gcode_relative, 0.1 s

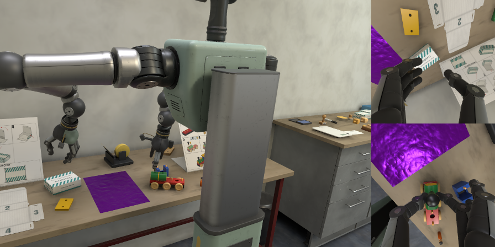R 371 50 113, 17 12 -98, 88 -47 9, 12, tips 0 -18 144, 23 79 145, 0 12 146, -23 78 145. L 425 444 197, 38 20 -90, 34 88 34, 45, tips 0 32 144, 23 -31 146, 0 -30 146, -23 -30 146. Base. Camera -735 571 669, 82 -50 -28, -50 -86 7

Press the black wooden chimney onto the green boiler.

T1 G91 G1 X0.0 Y0.0 Z0.0 A0.0 B0.0 C0.0 S0.1
T2 G91 G1 X0.0 Y0.0 Z0.0 A0.0 B0.0 C0.0 S45.4
